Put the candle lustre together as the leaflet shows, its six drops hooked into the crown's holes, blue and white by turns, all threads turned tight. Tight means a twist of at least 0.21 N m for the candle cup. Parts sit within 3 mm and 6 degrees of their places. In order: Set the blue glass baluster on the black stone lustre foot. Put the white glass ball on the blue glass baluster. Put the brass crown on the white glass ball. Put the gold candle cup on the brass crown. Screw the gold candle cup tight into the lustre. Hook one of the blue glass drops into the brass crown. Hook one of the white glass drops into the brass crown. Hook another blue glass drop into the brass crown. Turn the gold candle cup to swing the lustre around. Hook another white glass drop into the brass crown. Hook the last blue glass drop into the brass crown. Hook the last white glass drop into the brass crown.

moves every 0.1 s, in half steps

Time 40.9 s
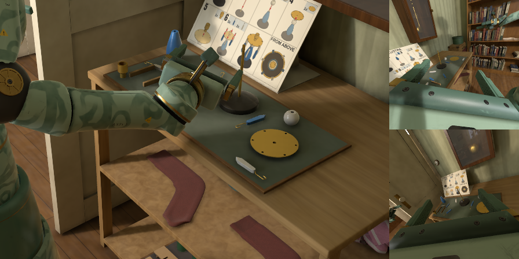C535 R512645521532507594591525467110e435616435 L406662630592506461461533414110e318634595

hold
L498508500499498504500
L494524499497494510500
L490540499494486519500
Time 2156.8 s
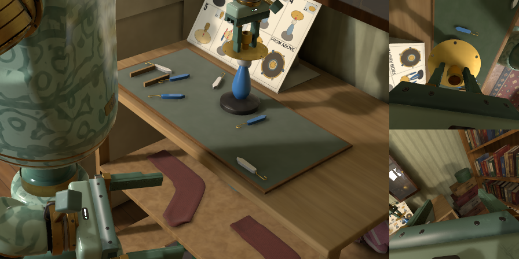C535 R498645409595507531529525408110e376633409 L537689621500600499420500440044e491581642

hold
L500500500500500500460
L500500500500500500460
L500500500500500500460
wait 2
L498500500500500500470
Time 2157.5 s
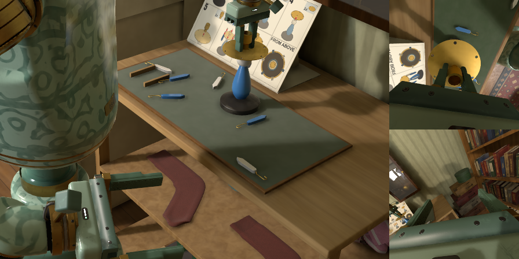C535 R498645409595507531529525408110e376633409 L537689621500600499420500440029e491581642

hold
hold
hold
L500502500
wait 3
L500502500500500500515
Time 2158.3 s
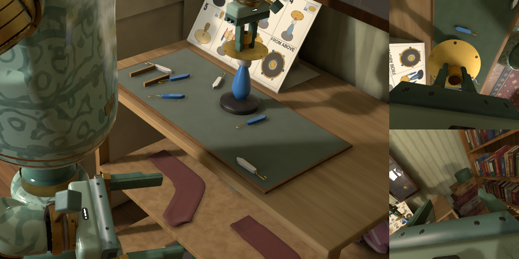C535 R498645409595507531529525408110e376633409 L537689621500600499420500440029e491581642

L500500500e497508504
Le497508504
hold
hold
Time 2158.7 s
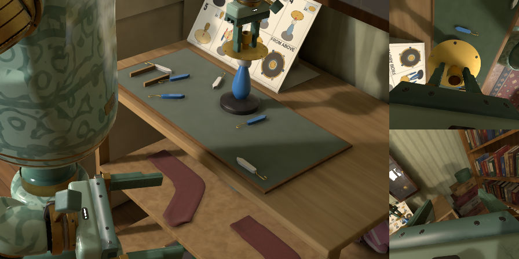C535 R498645409595507531529525408110e376632409 L537689621500600499420500440044e491582643

L500500500500500500460
L500500500500500500460
L500500500500500500460
L500500500500500500490
L500500500500500500490
L500500500500500500490
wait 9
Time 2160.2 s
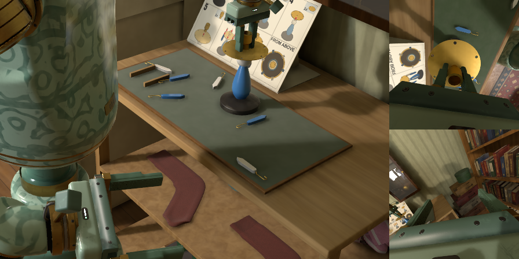C535 R498645409595507531529525408110e376632409 L537689621500600499420500440029e491582643

L500500500500500500515
hold
hold
hold
L498500500500500500460
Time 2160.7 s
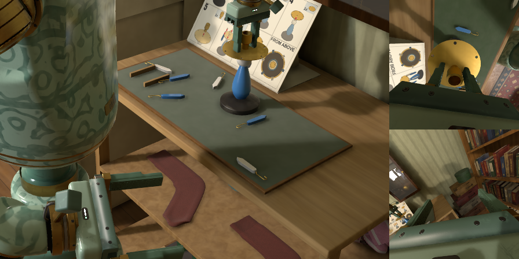C535 R498645409595507531529525408110e376632409 L537689621500600499420500440044e491582643

L498500500500500500460
L500500500500500500464
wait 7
L500502500
hold
hold
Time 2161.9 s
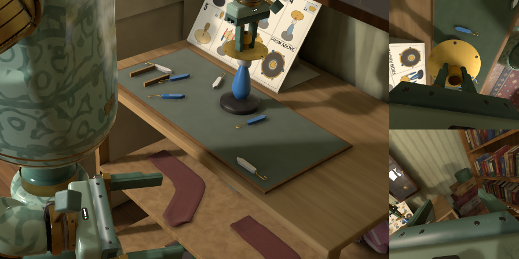C535 R498645409595507531529525408110e376632409 L537689621500600499420500440029e491582643

L500502500500500500515
hold
L498500500
hold
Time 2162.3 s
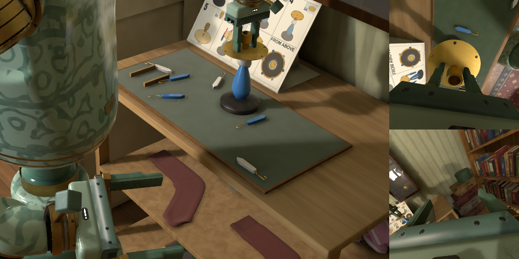C535 R498645409595507531529525408110e376632409 L537689621500600499420500440044e491582643

hold
hold
L500500500500500500460
L500500500500500500460
L500500500500500500470
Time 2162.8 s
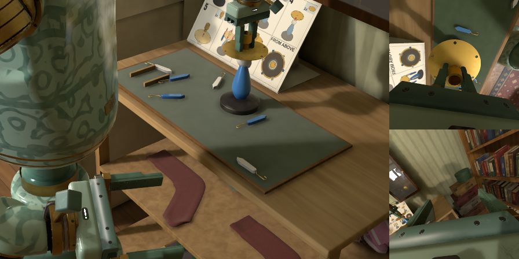C535 R498645409595507531529525408110e376632409 L537689621500600499420500440029e491582643

L500500500
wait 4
L500502500
hold
hold
L500502500500500500515
hold
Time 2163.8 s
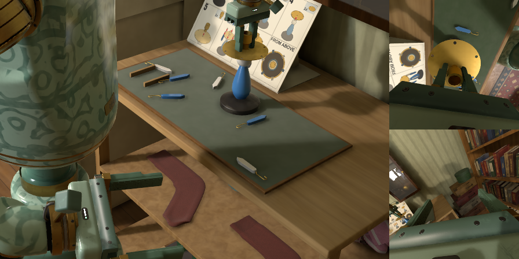C535 R498645409595507531529525408110e376632409 L537689621500600499420500440043e491582643

L500500500
hold
hold
L498500500500500500460
L498500500500500500460
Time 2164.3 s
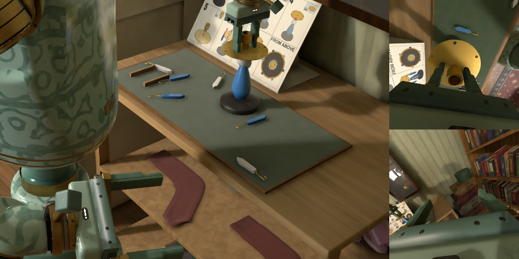C535 R498645409595507531529525408110e376632409 L537689621500600499420500440031e491582643

L500500500500498500460
L500500500498498500490
L500500500500500498490
L500500500500500500490
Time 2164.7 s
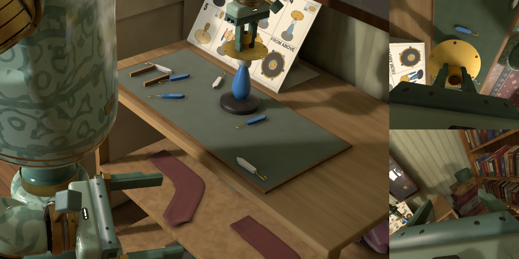C535 R498645409595507531529525408110e376632409 L537689621500600499420500440029e491582643

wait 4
L500502500
hold
hold
L500502500500500500515
hold
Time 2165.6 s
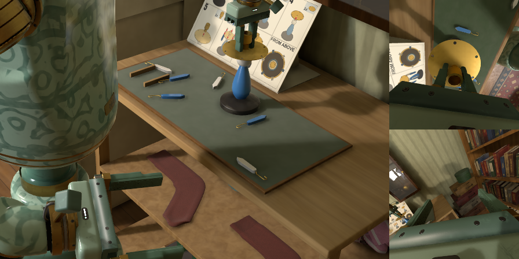C535 R498645409595507531529525408110e376632409 L537689621500600499420500440040e491582643

L498500500
L498500500
hold
L500500500500500500460
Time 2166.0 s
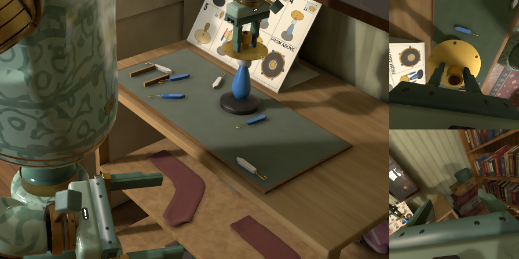C535 R498645409595507531529525408110e376632409 L537689621500600499420500440044e491582643

L500500500500500500460
L500500500500500500467
hold
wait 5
L500502500500500500515
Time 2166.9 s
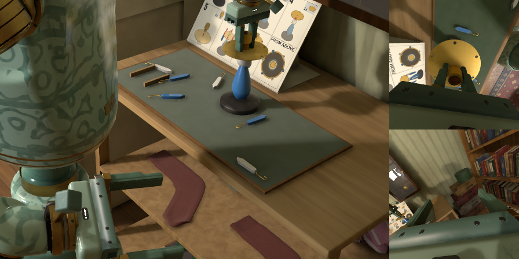C535 R498645409595507531529525408110e376632409 L537689621500600499420500440029e491582643

L500500500
hold
hold
L498500500500500500460
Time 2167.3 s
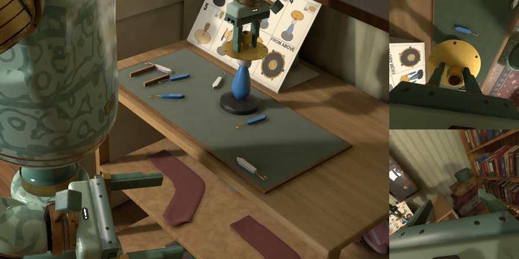C535 R498645409595507531529525408110e376632409 L537689621500600499420500440042e491582643

L498500500500500500460
L500500500500500500471
hold
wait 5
L500500500500500500515
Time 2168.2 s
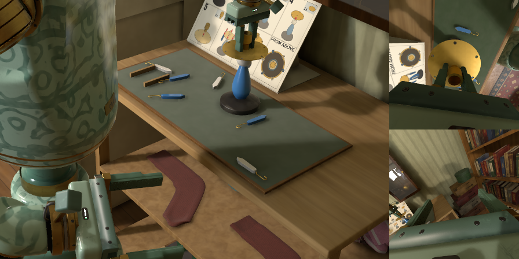C535 R498645409595507531529525408110e376632409 L537689621500600499420500440029e491582643

hold
hold
hold
L498500500500500500460
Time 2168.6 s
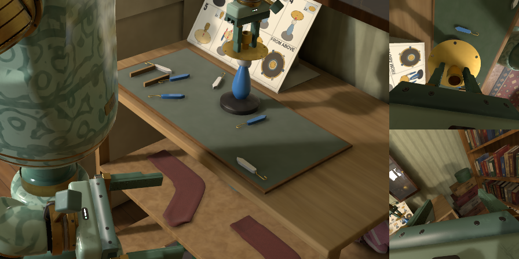C535 R498645409595507531529525408110e376632409 L537689621500600499420500440044e491582643

L498500500500500500460
L500500500500500500464
hold
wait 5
L500502500500500500515
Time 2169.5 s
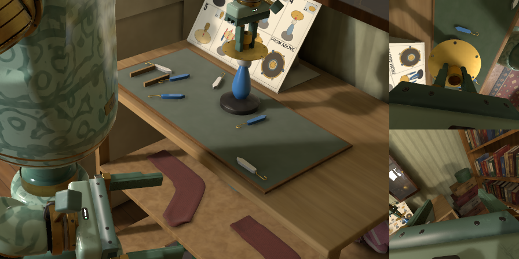C535 R498645409595507531529525408110e376632409 L537689621500600499420500440029e491582643

L500500500
hold
hold
L498500500500500500460
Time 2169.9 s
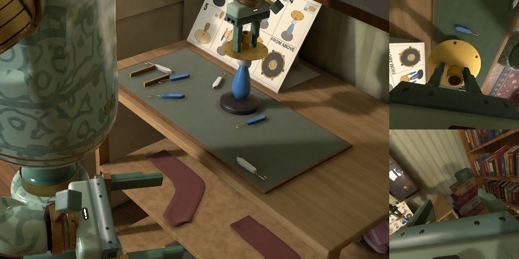C535 R498645409595507531529525408110e376632409 L537689621500600499420500440043e491582642

L498500500500500500460
L500500500500500500470
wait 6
L500500500500500500515
hold
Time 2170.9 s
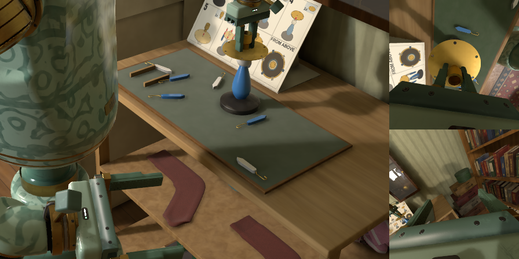C535 R498645409595507531529525408110e376632409 L537689621500600499420500440034e491582642

hold
hold
L498500500500500500460
L498500500500500500460
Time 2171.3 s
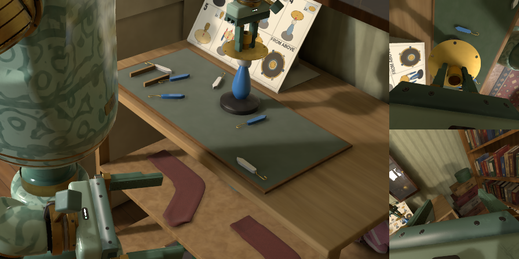C535 R498645409595507531529525408110e376632409 L537689621500600499420500440029e491582642

L500500500498500500467
hold
hold
L500500500500500500500
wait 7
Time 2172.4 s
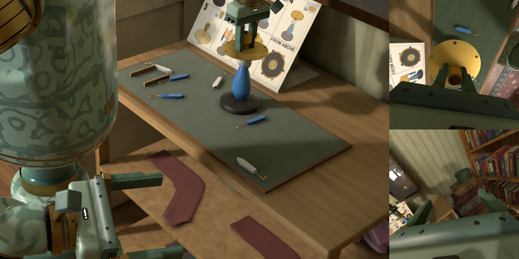C535 R498645409595507531529525408110e376632409 L537689621500600499420500440029e491582643

L500502500500500500515
L500500500
hold
hold
L498500500500500500460
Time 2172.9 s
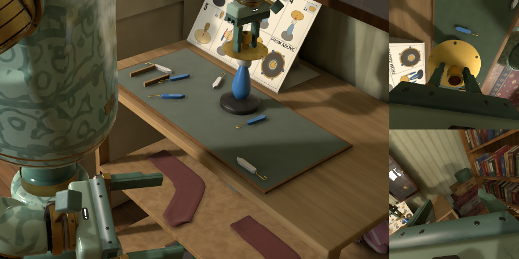C535 R498645409595507531529525408110e376632409 L537689621500600499420500440044e491582643

L498500500500500500460
L498500500500500500461
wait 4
L500502500
hold
hold
hold
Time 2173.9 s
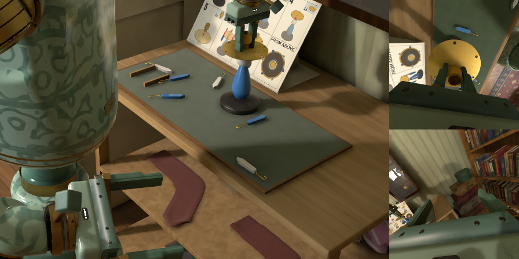C535 R498645409595507531529525408110e376632409 L537689621500600499420500440029e491582642

L498502500500500500515
L498500500
hold
hold
L502500502500500500460
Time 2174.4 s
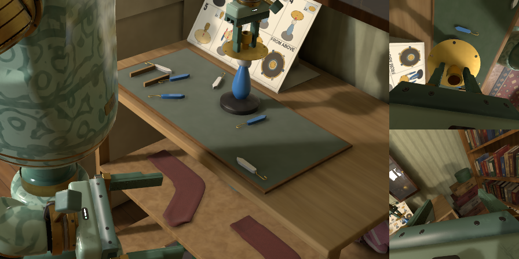C535 R498645409595507531529525408110e376632409 L537689621500600499420500440044e491582643

L502500502500500500460
L500500500500500500460
L500500500500500498490
L500500500500500500490
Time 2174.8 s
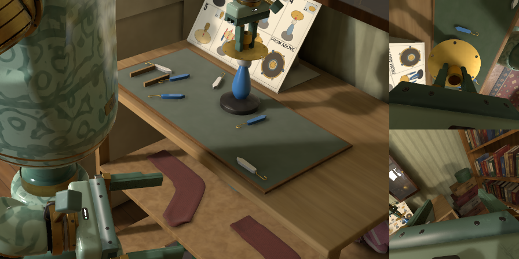C535 R498645409595507531529525408110e376632409 L537689621500600499420500440029e491582643

L500500500500500500490
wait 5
L500502500
hold
hold
L500502500500500500515
hold
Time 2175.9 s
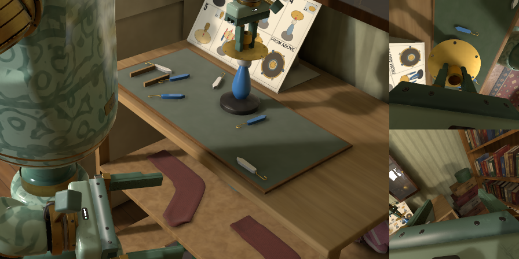C535 R498645409595507531529525408110e376632409 L537689621500600499420500440041e491582643

L500500500
hold
L500500500500500500460
L500500500500500500460
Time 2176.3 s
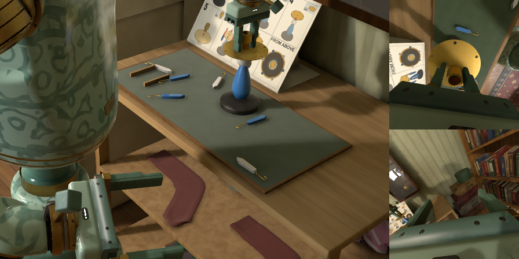C535 R498645409595507531529525408110e376632409 L537689621500600499420500440029e491582642

L500500500500500500461
hold
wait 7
L500502500500500500515
L500500500
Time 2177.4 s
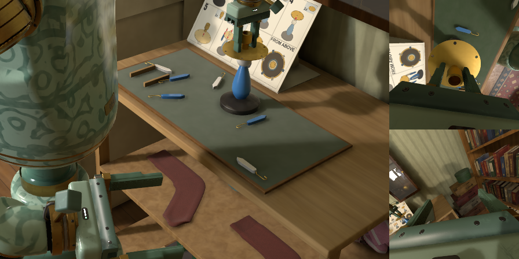C535 R498645409595507531529525408110e376632409 L537689621500600499420500440044e491582642

hold
hold
L498500500500500500460
L498500500500500500460
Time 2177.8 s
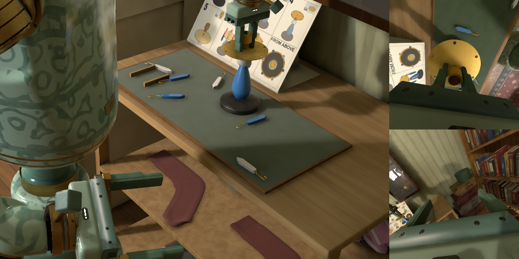C535 R498645409595507531529525408110e376632409 L537689621500600499420500440029e491582642

L500500500500500500471
hold
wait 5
L500502500500500500515
L500500500
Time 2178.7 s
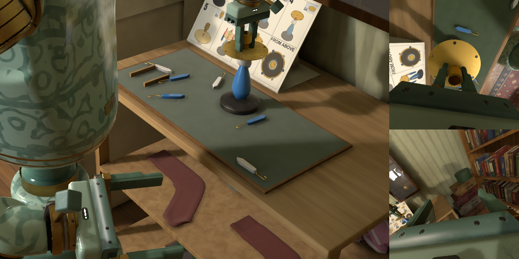C535 R498645409595507531529525408110e376632409 L537689621500600499420500440042e491582642

hold
hold
L498500500498500500460
L498500500500500498460
